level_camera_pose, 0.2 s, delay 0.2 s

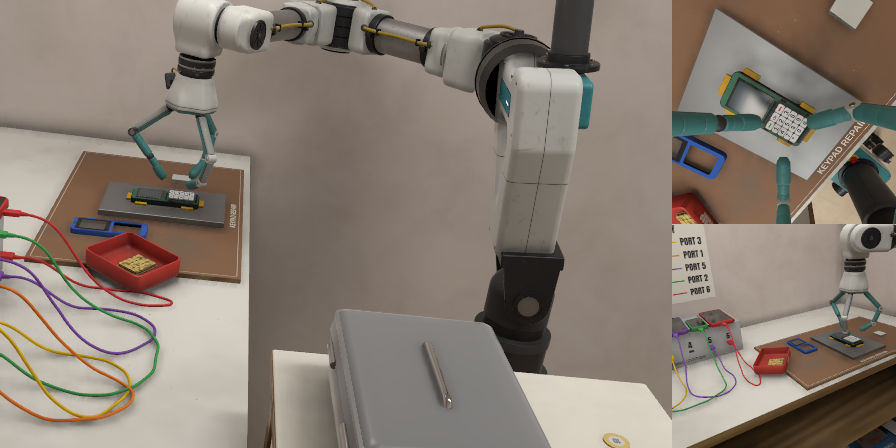R -181 556 1478, -3 100 -1, 99 3 10, 50, tips 0 -31 170, 27 16 171, -27 15 170. Base. Camera 597, 6 36 93, 99 -15 0
R455639620497600499599503510050t500500500i500500500m500500500 B500500500

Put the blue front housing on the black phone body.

R451632615500600500600500510051i500499500m500499500
